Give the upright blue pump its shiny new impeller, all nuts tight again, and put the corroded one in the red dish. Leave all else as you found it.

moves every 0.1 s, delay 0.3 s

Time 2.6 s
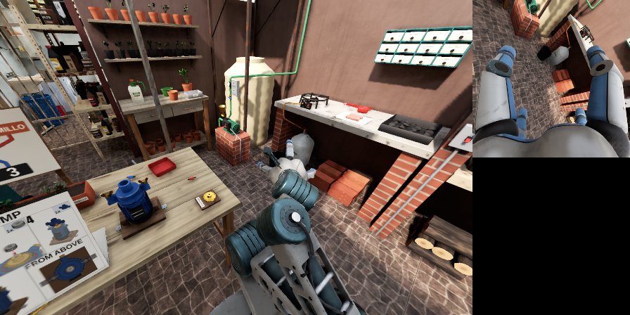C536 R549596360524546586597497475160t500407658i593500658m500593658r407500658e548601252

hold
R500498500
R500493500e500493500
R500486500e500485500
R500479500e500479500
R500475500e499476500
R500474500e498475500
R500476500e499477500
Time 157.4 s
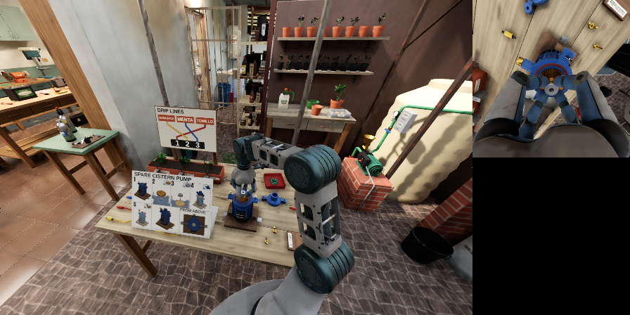C536 R511648378500600500448500415021t500480657i521500657m500520657r481500657e547563319

R500500500500553500500e501502500
R500499500500553500500
R500500499500553500500
R499500500500553500500
R499500500500552500500
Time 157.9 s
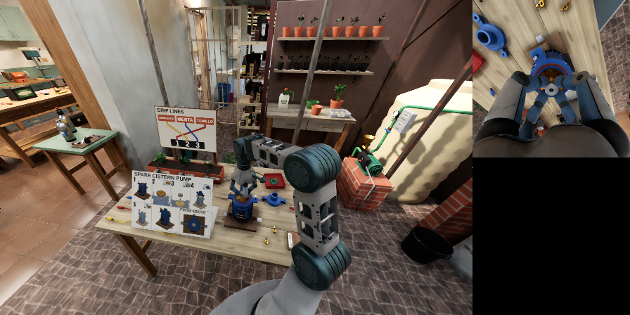C536 R512648378500600500400500497020t500480657i520500657m500519657r481500657e547562319

R499500500500552501500
R499500500500553501500
R499500500500553500500
R499500500500553500500
R499500500500553500500e501502500
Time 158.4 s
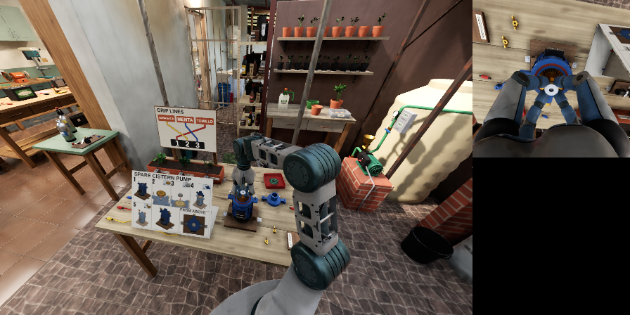C536 R511649378500600500441500581020t500480657i520500657m500519657r481500657e547562319

R499499500500553500500
R499499500500552501500
R499500500500552501500
R499500500500553500500
R499500501500553500500
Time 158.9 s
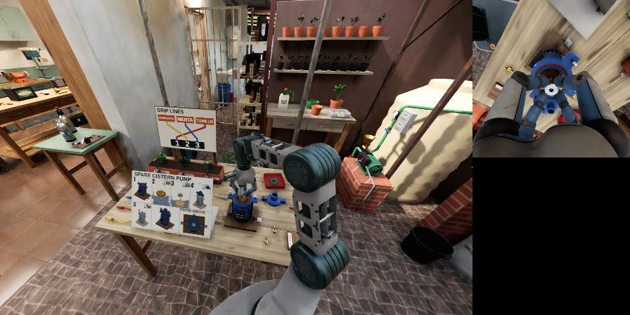C536 R511648378500600500535500594020t500480657i520500657m500520657r481500657e546562319

R499500501500553500500
R499500500500553500500
R500500501500553500500
R500500501500551500500e501501500
R500500500500542500500
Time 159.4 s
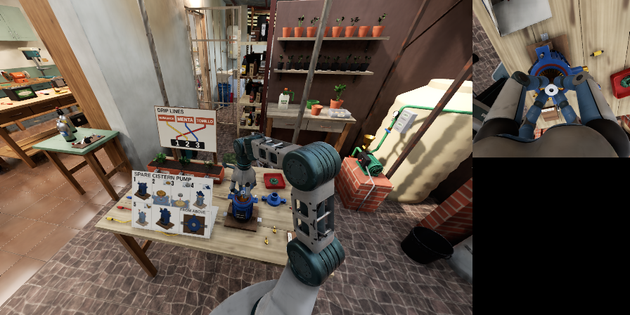C536 R511649378500600500597500523020t500481657i520500657m500520657r481500657e546561319

R500499500500531500500
R500500500500517500500
hold
hold
Rt500507496i488500494m500488494r512500494
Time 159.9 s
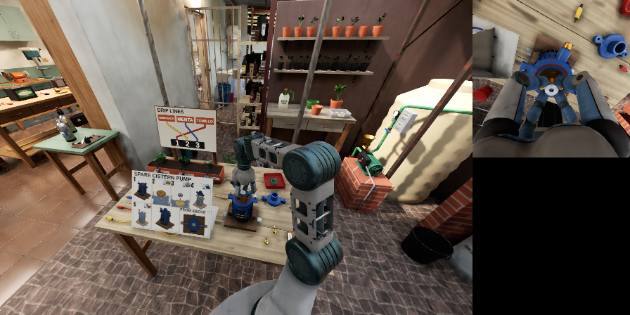C536 R511648378500600500583500444020t500481657i520500657m500520657r481500657e546560319

R500499501500499500500t500502499i496500498m500496498r504500498
R500500501500498500500t500499500i501500500m500501500r499500500
R500500500500496500500t500497500i503500500m500503500r497500500
R500500500500489500500t500496500i504500500m500504500r496500500
R500500500500479500500
